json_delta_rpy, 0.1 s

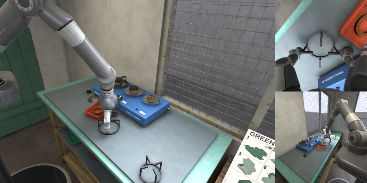R 524 -293 927, 1 1 -100, 56 83 1, 118, tips 0 -74 176, 30 124 157, 0 68 178, -30 124 158. Base. Camera 193 -949 1515, 55 68 -48, 79 -61 5

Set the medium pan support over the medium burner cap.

{"arm": {"grip": 0.67, "thumb": {"thumb_x": 0.0, "thumb_y": 1.9, "thumb_z": 0.3}, "middle": {"middle_x": 0.0, "middle_y": -2.7, "middle_z": 0.3}, "ring": {"ring_x": 0.0, "ring_y": -1.7, "ring_z": 0.6}}}
